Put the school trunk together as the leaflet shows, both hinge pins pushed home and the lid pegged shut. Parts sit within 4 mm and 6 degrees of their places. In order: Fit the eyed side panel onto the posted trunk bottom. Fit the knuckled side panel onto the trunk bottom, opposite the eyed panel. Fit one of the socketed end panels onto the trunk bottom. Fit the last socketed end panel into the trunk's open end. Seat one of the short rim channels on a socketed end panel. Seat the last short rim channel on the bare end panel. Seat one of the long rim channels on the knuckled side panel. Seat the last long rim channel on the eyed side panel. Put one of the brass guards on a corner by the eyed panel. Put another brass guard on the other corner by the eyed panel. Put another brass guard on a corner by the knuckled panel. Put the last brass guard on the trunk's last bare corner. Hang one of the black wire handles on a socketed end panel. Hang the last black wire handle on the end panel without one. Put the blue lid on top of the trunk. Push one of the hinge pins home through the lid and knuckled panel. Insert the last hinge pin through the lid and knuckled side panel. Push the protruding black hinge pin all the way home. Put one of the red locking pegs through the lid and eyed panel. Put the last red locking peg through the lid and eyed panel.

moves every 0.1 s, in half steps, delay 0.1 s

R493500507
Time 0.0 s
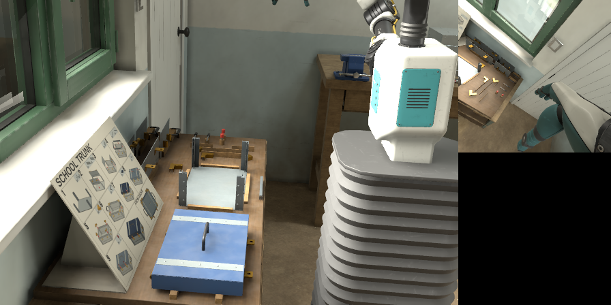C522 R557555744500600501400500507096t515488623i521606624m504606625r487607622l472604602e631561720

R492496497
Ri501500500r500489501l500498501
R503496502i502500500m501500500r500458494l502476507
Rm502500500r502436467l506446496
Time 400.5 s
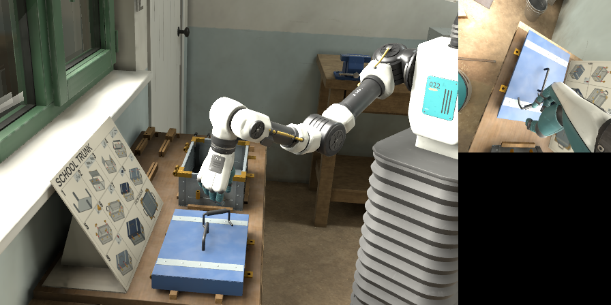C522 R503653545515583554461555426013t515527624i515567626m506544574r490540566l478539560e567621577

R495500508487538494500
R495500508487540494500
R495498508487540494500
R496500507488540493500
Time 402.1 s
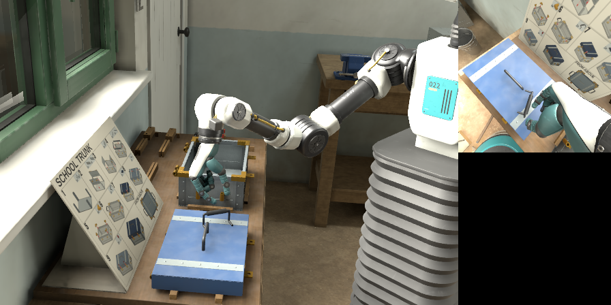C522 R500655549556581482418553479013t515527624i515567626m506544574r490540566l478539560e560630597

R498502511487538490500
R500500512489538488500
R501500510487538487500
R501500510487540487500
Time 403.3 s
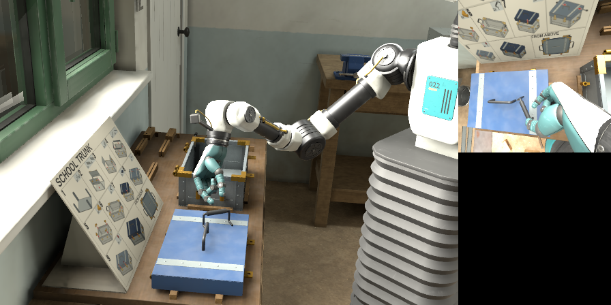C522 R498657552536556426434572523013t515527624i515567626m506544574r490540566l478539560e564641619

hold
R503498499498502499500
hold
hold
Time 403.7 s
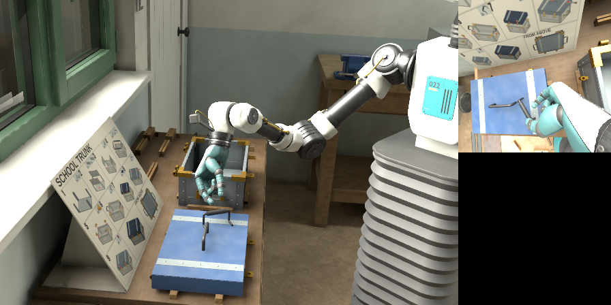C522 R497658552532554422438574526013t515527624i515567626m506544574r490540566l478539560e565642622

hold
R504498505496514495500
R503500507492528490500
R504502509487536487500
R504502509487538487500
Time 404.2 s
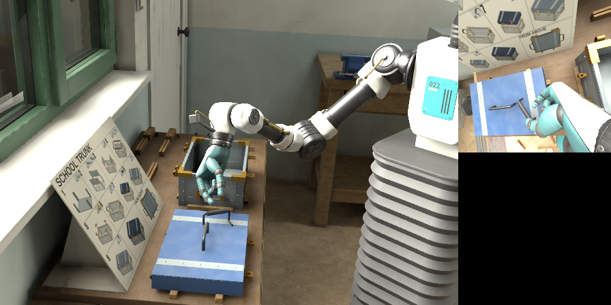C522 R497658553527551418443577529013t515527624i515567626m506544574r490540566l478539560e565643624

R503502511487538487500
R502502508487538487500
R504504509485536486500
R504504509486538484500
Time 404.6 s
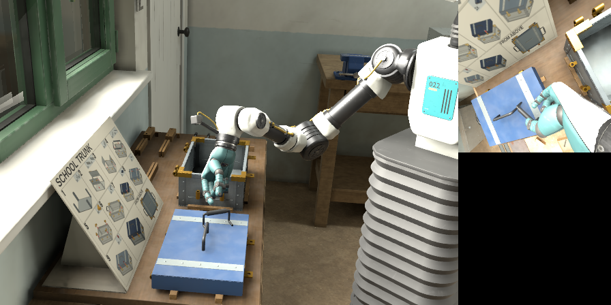C522 R497659554509541409458584534013t515527624i515567626m506544574r490540566l478539560e568646630

R504502509486536484500
R503500507487536487500
R505502508489532488500
R504500505490528489500
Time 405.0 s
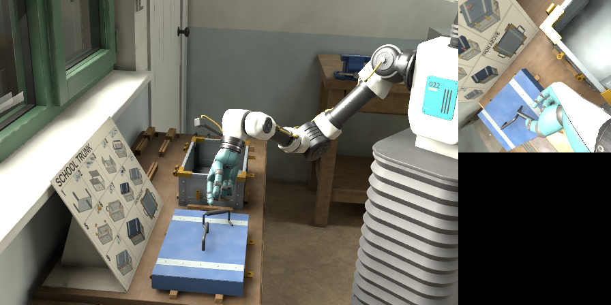C522 R496660556490533406475590535013t515527624i515567626m506544574r490540566l478539560e572648635

R504500505492520490500
R502498504494516494500
hold
R503498499498504499500
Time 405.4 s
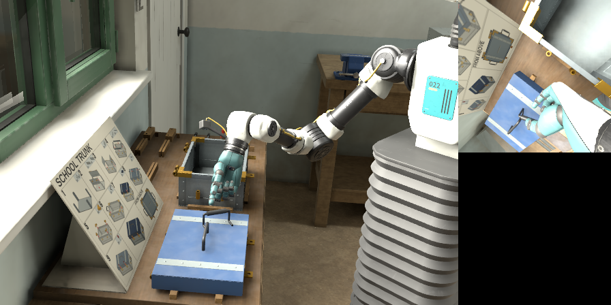C522 R496660557477529407486594532013t515527624i515567626m506544574r490540566l478539560e574649637

R503498499
hold
hold
hold
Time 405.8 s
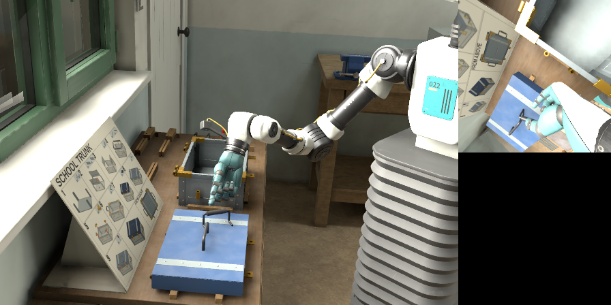C522 R496660557475528407488594532013t515527624i515567626m506544574r490540566l478539560e574649637

R506502483500496500500
R511508464500492500500
R515514450500492500500
R516514451
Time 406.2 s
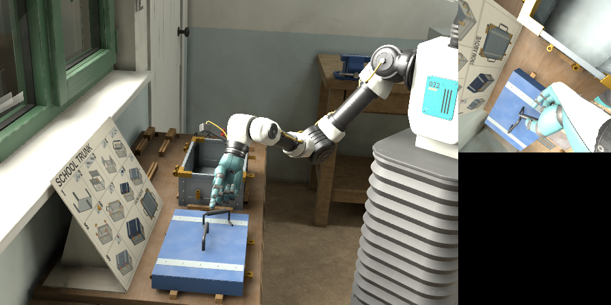C522 R497662553479528406487594531013t515527624i515567626m506544574r490540566l478539560e575650634

R514510462
R512508472
R508502486
hold
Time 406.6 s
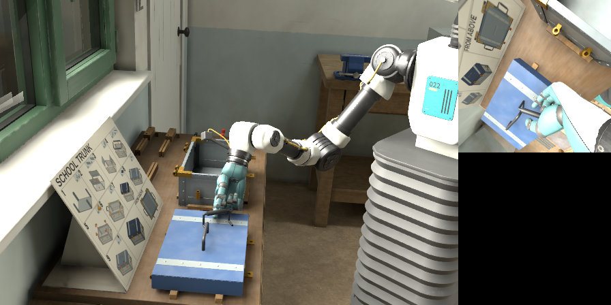C522 R499664546480528406486594531013t515527624i515567626m506544574r490540566l478539560e578653624

hold
Rt500506500i500494500
hold
Ri501494500
Rt500505500i501493500
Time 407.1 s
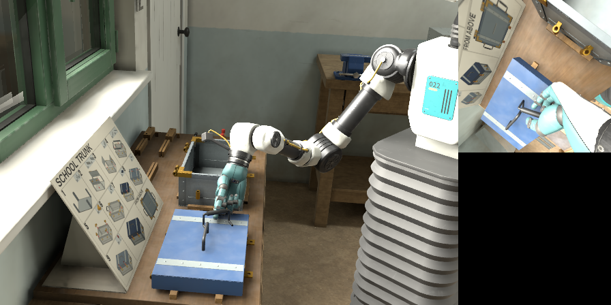C522 R499665546479528406486594531008t515531624i515563626m506544574r490540566l478539560e578653624

R503496499t500504500i501494500
Rt500504500i501493500
Rt500501500i500496499
Rt500508497i501490496m500500499r500500499l501501499
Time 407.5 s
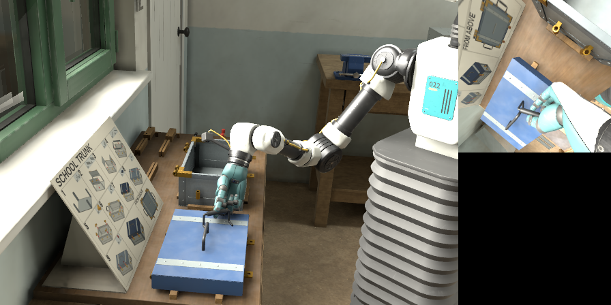C522 R499665546479528406486594531002t515534625i516558627m506544574r490540566l478539560e578653624

Rt501515495i502485494m500500497r500500497l501500497
Rt502519493i503483493
Rm500500497r500500497l501500497
Ri503482493m500500497r500500497l501501497
